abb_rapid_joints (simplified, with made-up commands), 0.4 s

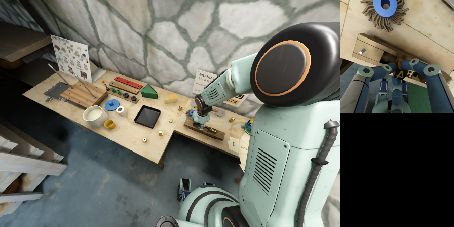R joints -16 26 120 -19 26 141, 397 95 77, 6 -10 -99, -30 -95 7, 14, tips 0 -10 144, 17 8 146, -14 7 146. Torso joints 281. Base. Camera 41 221 717, 53 9 -84, 16 -99 0
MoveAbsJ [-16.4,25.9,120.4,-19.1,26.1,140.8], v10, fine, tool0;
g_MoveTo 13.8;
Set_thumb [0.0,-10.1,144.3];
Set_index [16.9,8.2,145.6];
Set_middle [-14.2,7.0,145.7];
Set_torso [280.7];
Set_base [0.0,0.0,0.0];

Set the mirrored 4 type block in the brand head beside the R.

MoveAbsJ [-16.1,26.5,120.4,-17.6,26.2,139.1], v20, fine, tool0;
g_MoveTo 0.2;
Set_thumb [0.0,-0.3,138.8];
Set_index [-4.6,1.1,134.1];
Set_middle [7.7,0.7,133.7];
Set_base [-0.1,-0.1,0.0];
